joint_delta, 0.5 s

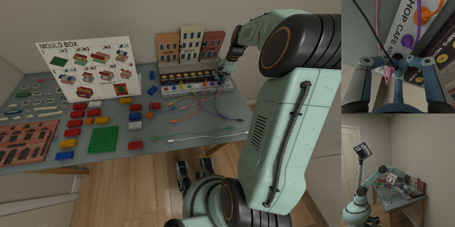R joints 17 28 79 4 62 -16, 528 -163 51, 0 -1 -100, 100 -5 0, 2, tips 0 -10 130, 6 4 130, -9 6 131. Torso joints 140. Base. Camera 49 203 552, 50 -6 -87, -12 -99 0

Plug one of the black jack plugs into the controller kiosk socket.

R501498498501508498498t500509496i489493492m513492492 B500500500
